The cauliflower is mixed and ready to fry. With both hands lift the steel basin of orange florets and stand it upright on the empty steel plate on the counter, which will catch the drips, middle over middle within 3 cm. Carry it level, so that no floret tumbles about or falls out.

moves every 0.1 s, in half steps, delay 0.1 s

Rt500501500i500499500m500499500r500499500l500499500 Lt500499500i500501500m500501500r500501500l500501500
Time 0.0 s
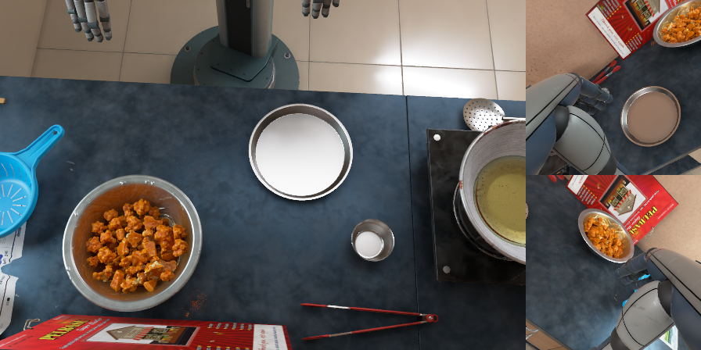C571 R430706406500600500501500400093t515490622i521603619m504605623r487605619l472601598e388679505 L524688406500600501499499600093t515510622i521397619m504395623r487394619l472398598e577705453

R501500494500506496500t500512500i500489503m500488500r500488500l500492504 L495502491502496502500t500488500i500511503m500512500r500512500l500508504
R500502482501516488500 L487504476503488506500
R498506468500528480500t500511500i500492502m500489500r500489499 L477508457507480513500t500489500i500508502m500511500r500511500
R497510455501538472500t500512500i500492502m500489500r500490499l501495502 L468514440510474517500t500488500i500509502m500511500r500510500l500505502
R498514445502548464500t500511500i500488501m500488500r500489500l501494502 L460520427512466521500t500489500i500512501m500512500r500511500l500506502
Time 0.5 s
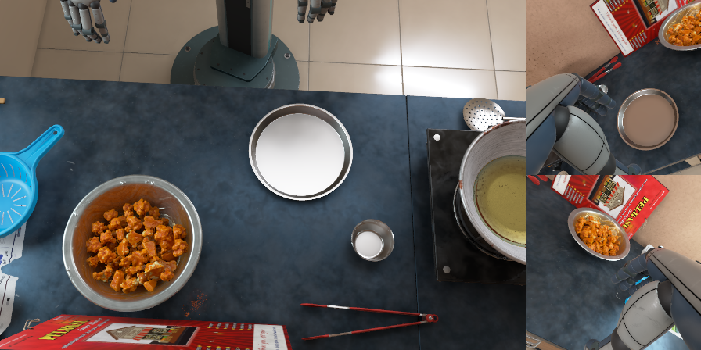C571 R430707400514599499482502402072t515504622i521592622m504591623r488591619l472593603e389680501 L519690398491599506485493599072t515496622i521408622m504409623r488409620l472407603e573702450

R499518439502554460500t500509500i500490501m500489500r500494500 L457524419511462523500t500490500i500510501m500511500r500511500e464488464
R497520437503558458500t500506500m500495500r500494500l500495502 L455530418511460523500t500494500i500505500m500505500r500504500l500504502e460492459
R499522437501558458500t500501500i500501500m500500499r500496500l500494502 L455534418511460525500t500499500i500499500m500501500r500503500l501505502
R501524440501558458500t501506499i500494500m500497499l500494502 L457534421511462525500t500494499i500506500m500504499l501506502
R500526444501558458500t500499500i500498500m500499500l500499500 L458536423511462523500t500501500i500502500m500501500l500501500
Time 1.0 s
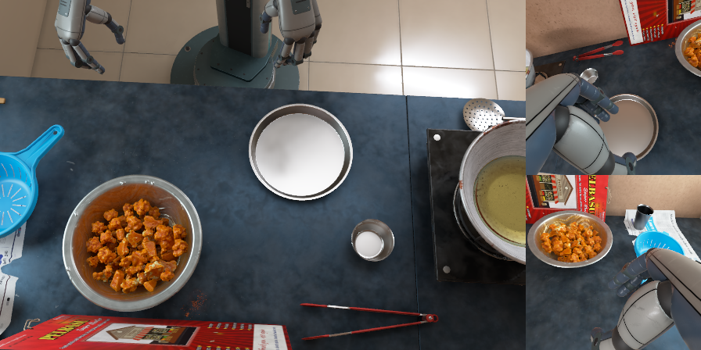C571 R431713381550584482435523428050t515515622i521580623m504581622r488581619l472583606e393684490 L505699374465593510452473583049t515484622i521420623m504420623r488419620l473416606e562699440

R500528444501558458500t500501500i500501500m500500501l500498501 L456540423511460523500t500499500i500501500m500501500l500503501e456500465
R502532444501558456500t501514498i500494500m500495500 L456544423511458525500t501485497i500508499m500504499
R502534446501558456500t500501500i500501500m500499500 L456548423513458526500t500499500i500501500m500501500
R502536450503560458500t500509498i500494499m500496499 L458550425513458526500t501491499i500506500m500502500
R503536454503560458500t499492501i500503500m500502500e523516470 L458552429513456528500t499508501i500495500m500497500
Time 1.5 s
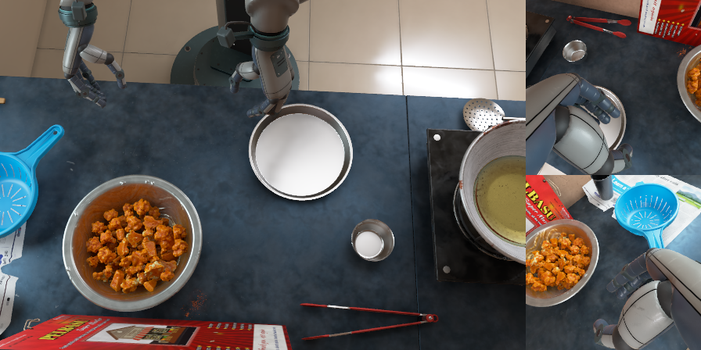C571 R432720366562564454422551465042t516521621i521578623m504578623r488581619l472582606e397689480 L494710355444583504434453558041t515479621i521424623m504422623r488419620l473418606e549699431

R505536456501558456500i500502500m500502500e523516472 L459554431513456528500
R504536460501558458500 L463556434513454528500m500498500
R504538464503560458500t500497500 L463560435515452530500
R506540468503560456500 L466558442515452530500e461530473
R507538471501558456500 L469558450515450530500
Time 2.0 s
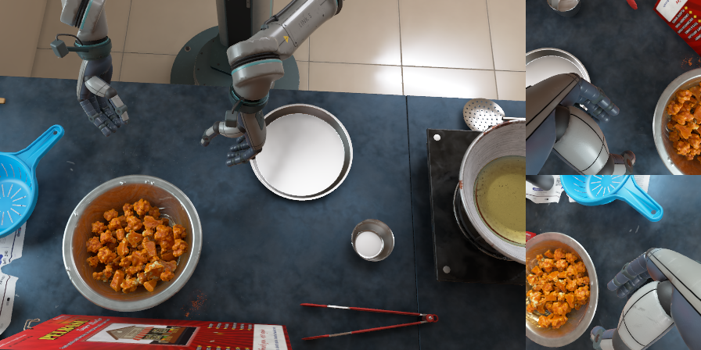C571 R433730354547540421445583509050t515515622i521580623m504580623r488581619l472582606e403694473 L482727335426564483433427516049t515484622i521420623m504420623r488419620l473418606e535704423

R507538477501558458500 L474556459515450530500
R508538483503560458500 L479554468515452530500
R508536487502554460500 L482548478515456528500
R505530491502546464500 L489540489513462524500e510496503
R502522496501536472500 L492528495510472517500e505474513
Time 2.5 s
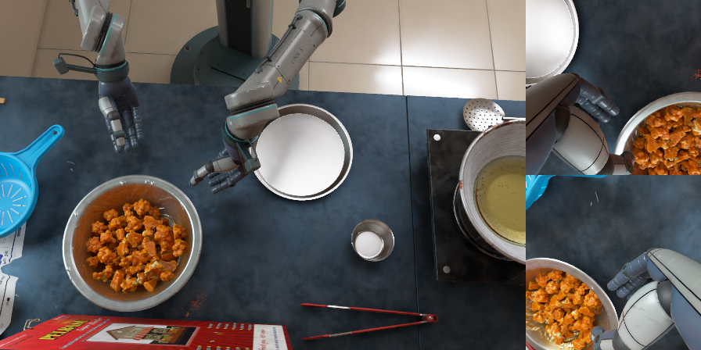C571 R434739349518530406485595527050t515515622i521580623m504580623r488581619l472582606e407699469 L477739327423550460452414483049t515484622i521420623m504420623r488419620l473418606e534709421

R502514500500526482500 L498516500507480513500e502470514
R502508502501516490500 L502508502503488506500e503480510
L504504500e502492504
hold
R500502500 L500500500500500500500
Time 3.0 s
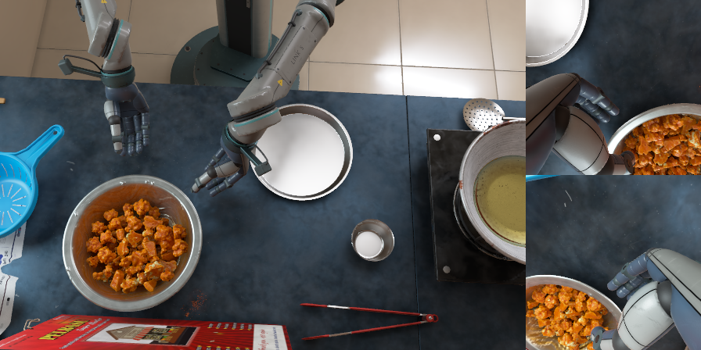C571 R434741349509529405497596529050t515515622i521580623m504580623r488581619l472582606e408699468 L477741327425547454460412475049t515484622i521420623m504420623r488419620l473418606e534704423

hold
Rt500502500m500499500r500499500l500499500 Lt500499500i500502500m500501500r500501500l500501500
R500508498t500505500i500497500m500495500r500495500l500495501 L500510498t500495500i500506500m500504500r500505500l500505501
R502524496l500496501 L500526496m500504500l500504501e500502500
R503540494i500497500m500496500r500495500 L500540496i500505500m500504500r500506500e498498502
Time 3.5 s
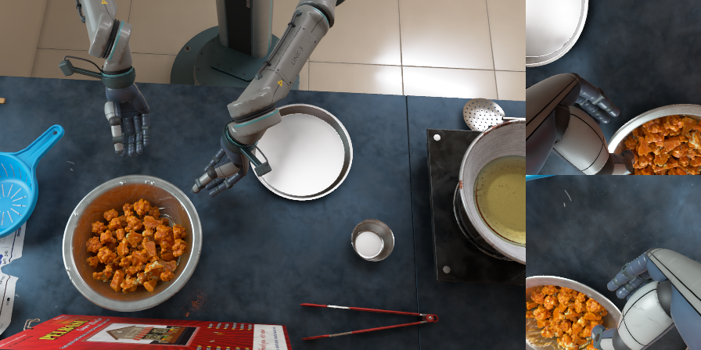C571 R434743349509529405497596529044t515518622i521578623m504576623r488577619l472578607e408700467 L477743327425547454460412475042t515481622i521424623m504423623r488423620l473422607e534705423

R503550494i500495500m500496500r500495500l500495501 L496548498i500504500m500504500r500506500l500505501e498498500
R501546488t500501500i500494500m500496500r500495500 L491546495t500498500i500504500m500504500r500506500e492504495
R504538482t500503500i500493500m500496500r500495500l500495500 L483538490t500497500i500504500m500504500r500506500l500505500
R503526474t500504500i500493500m500496500r500495500l500496500 L475526485t500496500i500504500m500504500r500506500l500504500
R504516466t500505500i500493500m500496500r500495500l500496500 L470516485t500496500i500504500m500504500r500506500l500504500
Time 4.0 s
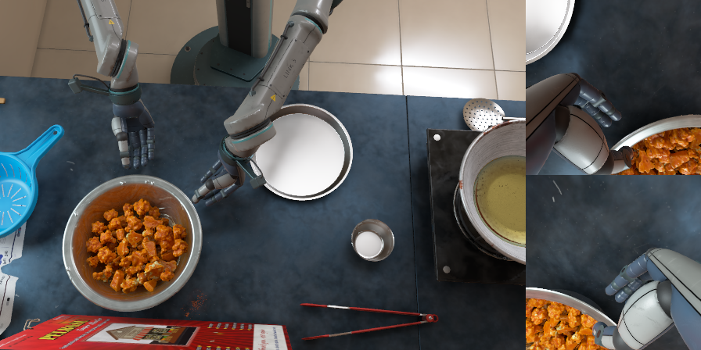C571 R435754344509529405497596529033t515522622i521570623m504570623r488570619l472572608e410707463 L474754324425547454460412475033t515477622i521430623m504429623r488432620l473428608e530707421

R504508464t500505500i500493500m500496500r500495500l500494500 L468508484t500496500i500504500m500504500r500506500l500506500
R506504468t500505500i500493499m500496500r500495500l500494500 L472504485t500496500i500504500m500504500r500506500l500506500
R503502474t500505500i500493499m500496500r500495500l500494500 L479502488t500496500i500504500m500504500r500506500l500505500
R502500482t500505500m500496500r500495500l501495500 L485502492t500495500i500504500m500504500r500506500l500504500
Rt500505500m500496500r500495500l501495500 L492500495t500495500i500504499m500504500r500506500l500504500
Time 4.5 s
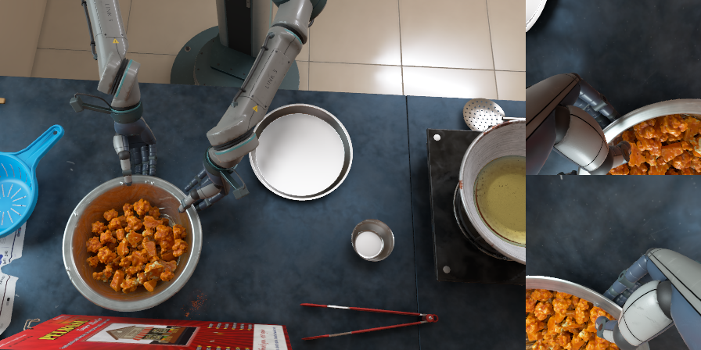C571 R435755337509529405497596529018t515529622i521559622m504564623r488562619l472563608e420717458 L467755321425547454460412475021t515471622i521436623m504435623r488441620l473436608e521711419

R502498498t500505500i500496499m500496500r500495500l500495500 L498498498t500495500i500505499m500504500r500506499l500504500
Rt500505500i500495499m500496500r500495500l500495500 L500494500t500495500m500504500r500502499l500504500
Rt500505500i499500500m500496500r500495500l500495499 Lt500495500i500497501m500504500l500504500
Rt500505500i500502500m500496500r500495500l500495499 Lt500495500m500504500l500505500
Rt500505499m500496500r500496500 Lt500495500m500504500l500505499
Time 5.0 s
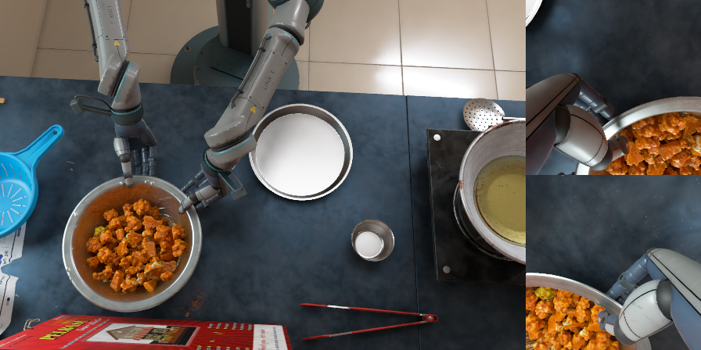C571 R436755336509529405497596529007t516536622i521558622m504558623r488553620l472555607e420718458 L467755321425547454460412476010t515463622i521436623m504441623r487442620l472442608e521711419

Rt500505500m500501500l500499500 Lt500495500m500499500l500501500
Rt500509497i500495499m500498499 Lt500495500l500499500
Rt501509496 L498500500t500495500r500501500l500498500
Rt501511495i500493498m500494498r500497499l500499500 Lt500497498i500504499m500503499r500502499
Rt501511495r501496498l500498500 Lt502484491i499512497m500507497r501505498l500501500
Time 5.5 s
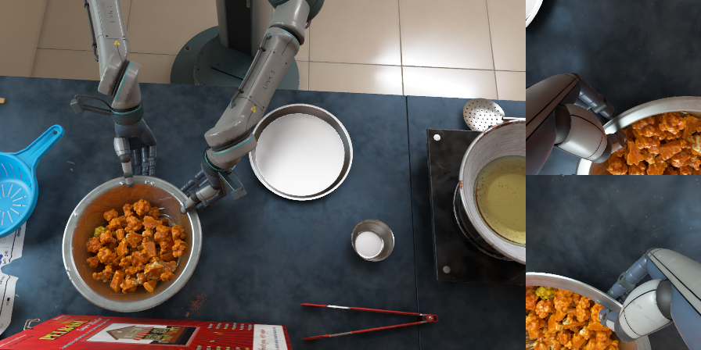C571 R436755336509529405497596529003t515539622i521556621m504558623r487553620l472554607e420718458 L467755321425547454460412476005t515458622i521436623m504440623r487441620l472442607e521711419

Rt501512495r501495498 Lt505470481i499520494m500512495r501508497l501500500
Rt501513495i499496499m500495498 Lt506464475i499522492m501513494r501508497l501501500
Rt501515494i499496498 Lt506466477m501512495l501503499
R500500500t502516493i499495498m501495498 Ll500504499
Rt502517493i500494498m501494498 Ll500502500
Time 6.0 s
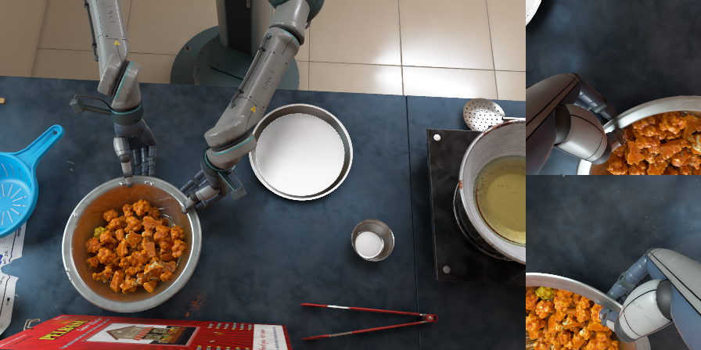C571 R436755336509529405497596529001t515539622i521554621m504556622r488553620l472553607e420718458 L467755321424547454460412476000t516456620i521440622m504443622r487442620l473444607e521711419

Rt502518492 Lr501508497l500499500
Rt502519491r501495498
Rt502520491i499494498m500493497 Ll501501500
Rt502522490i499493498
hold
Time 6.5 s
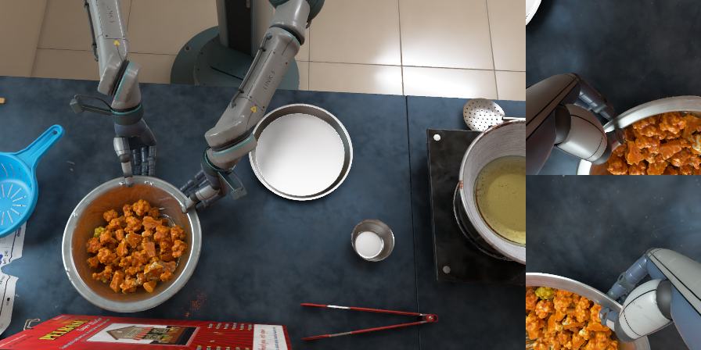C571 R436755336509529405497596529001t516539622i521553621m504556623r488552620l472553607e420718458 L467755321424547454460411476000t516456620i521441622m504443622r487443620l473444607e521711419

R500496500t503524489i500491497m501492497r500494497 L500498502
R502488504t503525488 L501496506
R505484511t503526487i499490496m501491496 L507494513
R509486523t503527486 L511494523
R514488536t503527485i499489496m500490495 L514494536
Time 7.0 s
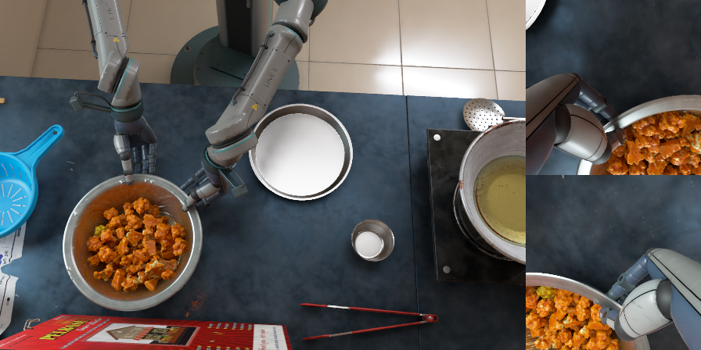C571 R437753340509529405497596529000t516540622i521554621m505557623r487553620l472553607e417713459 L468754324424546454460411476000t516456620i521441622m504443622r487443619l473445607e525708420

R519492548 L519496550e549452530
R523494561t503527485i499485495m500490496r502491496l500499500 L525498563e548440542
R530498574500500498500e473432543 L530500576t504469479r501509497l500499500e544432553
R531496580t503528484i497484493m500490495r502489495e483432546 L533500580e538432561
R533498582 L533502582t504470480m500513493r501510496e527434563
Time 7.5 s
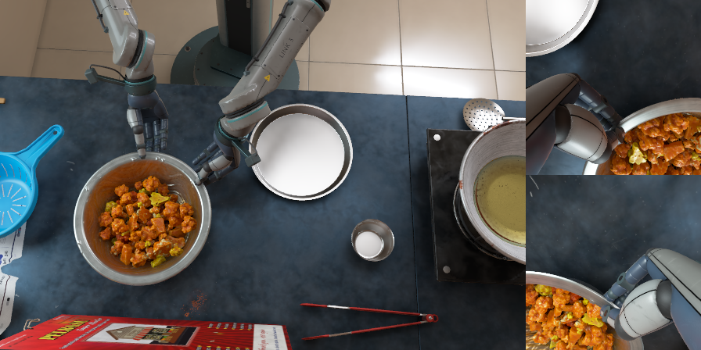C571 R443752356509528405497596528000t516542621i520555621m504555623r487554620l472552607e410696470 L475753340425546453461411476000t516454619i521441622m504442623r487443620l473444607e538691433

R533500580t504530483i499482493m501489494 L533502580e517440564
R533500580t505530482r503488495 L533504580e515448566
R532498578t505531481i502481492m501488494 L532502578e515456564
R526498569t504533480 L528500570e510464557
R522500555502500498500 L524502555e505472547
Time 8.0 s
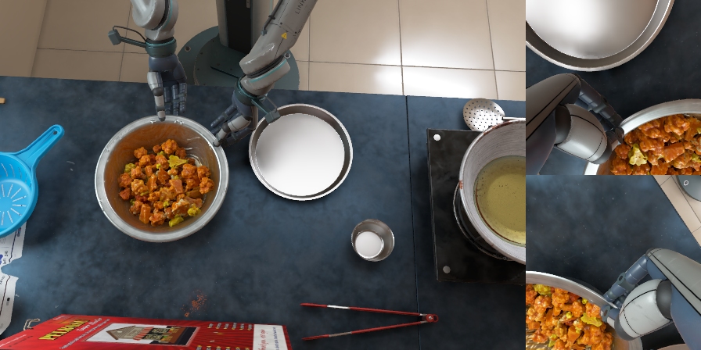C571 R452752377509529405497596528000t515542621i520554621m504554623r488554620l472552607e410683482 L483753361424546453461411476000t516454619i521441622m502443623r487443620l473444607e542678451

R516500540t505534478i500480491m501488493r502487494 L517504542e504482537
R511500529 L513504530e489482529
R508502519t506535477i500479491m501487493 L508506519t504471481r502510496l500501500e463478522
R503502510 L505506511e454480515
R500504504 L502506504e467488506
